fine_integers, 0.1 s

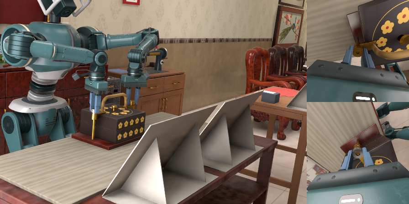R 419 -130 998, 0 0 -100, -94 35 0, 29. L 421 120 995, -1 0 -100, -48 -88 0, 28. Base. Camera 1483 -1350 1406, -53 82 -22, 83 56 9
41936,-12955,99761,-17923,25755,15,2898,42115,12017,99456,-30416,7796,129,2814,0,0,0

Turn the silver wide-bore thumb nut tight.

41919,-12955,99782,-11542,29177,1,0,42112,12049,99478,-27813,14712,86,43,-5,-2,1
